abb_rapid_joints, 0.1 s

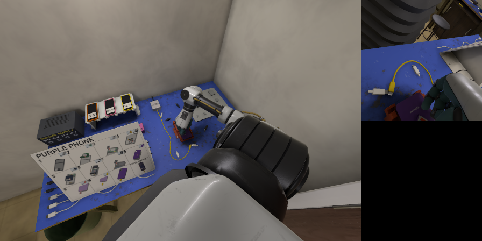R joints -4 46 98 81 -95 -87, 291 -369 56, -7 -4 -100, -12 99 -3, 8, tips 17 31 106, 18 63 107, 6 44 74, -10 40 66, -22 39 59. Torso joints 444. Base. Head -47 55. Camera 40 -58 736, 39 -41 -82, -73 -68 0
MoveAbsJ [-4.4,45.8,98.2,80.6,-95.2,-87.4], vmax, fine, tool0;
g_MoveTo 7.7;
Set_thumb [17.3,30.9,106.5];
Set_index [17.7,63.3,107.5];
Set_middle [6.3,43.8,74.1];
Set_ring [-9.8,39.9,66.1];
Set_little [-21.6,38.9,59.3];
Set_torso [443.9];
Set_base [0.0,0.0,0.0];
Set_head [-46.8,55.1];

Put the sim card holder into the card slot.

MoveAbsJ [-3.4,44.8,97.6,79.6,-97.2,-88.4], vmax, fine, tool0;
g_MoveTo 7.6;
Set_index [17.6,63.3,107.4];
Set_middle [6.3,43.8,74.2];
Set_ring [-9.9,39.9,66.1];
Set_little [-20.8,39.5,59.5];
